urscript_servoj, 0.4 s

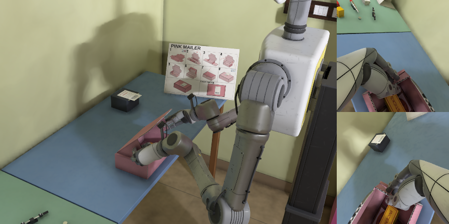R joints 11 33 -61 110 -27 -68 172, 547 -116 132, 67 59 -45, 44 -81 -40, 8, tips 16 35 135, 25 58 136, 7 60 137, -11 56 131. L joints -2 19 -43 109 -29 -60 150, 547 114 133, 67 -59 -45, -44 -80 40, 11, tips 15 -32 136, 25 -59 137, 7 -61 135, -11 -58 130. Torso joints 896. Base. Camera -113 1178 1051, 38 -77 -51, -89 -46 3
servoj([0.1919, 0.5799, -1.0649, 1.9230, -0.4678, -1.1861, 3.0041]) # right
rq_move(236) # right
set_thumb([0.016, 0.035, 0.135]) # right
set_index([0.025, 0.058, 0.136]) # right
set_middle([0.007, 0.060, 0.137]) # right
set_ring([-0.011, 0.056, 0.131]) # right
servoj([-0.0263, 0.3325, -0.7532, 1.9070, -0.5106, -1.0424, 2.6208]) # left
rq_move(227) # left
set_thumb([0.015, -0.032, 0.136]) # left
set_index([0.025, -0.059, 0.137]) # left
set_middle([0.007, -0.061, 0.135]) # left
set_ring([-0.011, -0.058, 0.130]) # left
set_torso([0.896])
set_base([0.000, 0.000, 0.0000])

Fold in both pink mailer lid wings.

servoj([0.1926, 0.5857, -1.0658, 1.9245, -0.4624, -1.1637, 3.0054]) # right
rq_move(255) # right
set_thumb([0.018, 0.045, 0.133]) # right
set_index([0.024, 0.053, 0.135]) # right
set_middle([0.007, 0.055, 0.134]) # right
set_ring([-0.011, 0.057, 0.131]) # right
servoj([-0.0244, 0.3347, -0.7560, 1.9043, -0.5008, -1.0335, 2.6181]) # left
rq_move(216) # left
set_thumb([0.015, -0.030, 0.136]) # left
set_index([0.025, -0.062, 0.136]) # left
set_middle([0.007, -0.064, 0.135]) # left
set_ring([-0.011, -0.061, 0.131]) # left
set_base([0.000, 0.000, -0.0002])
